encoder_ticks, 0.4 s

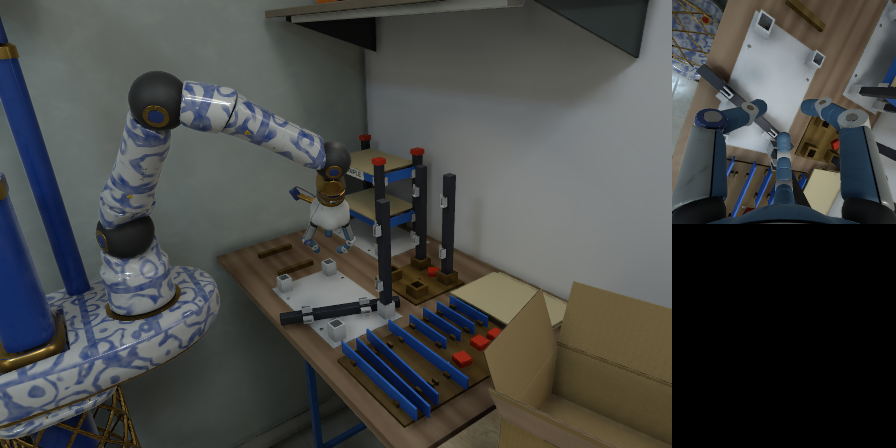R joints 72 32 50 104 2 58 -25, 463 -146 171, 14 41 -90, 99 -6 12, 45, tips 0 -31 147, 27 15 147, -27 15 146. Torso joints 577. Base. Camera -27 -1020 649, 47 79 -40, 84 -53 -7
2870,2408,2620,3236,2067,2703,1765,45,0,-31,147,27,15,147,-27,15,146,577,0,0,2048

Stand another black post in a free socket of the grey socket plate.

2841,2399,2633,3343,1891,2652,1583,45,0,-31,147,26,16,147,-26,15,146,577,0,0,2048
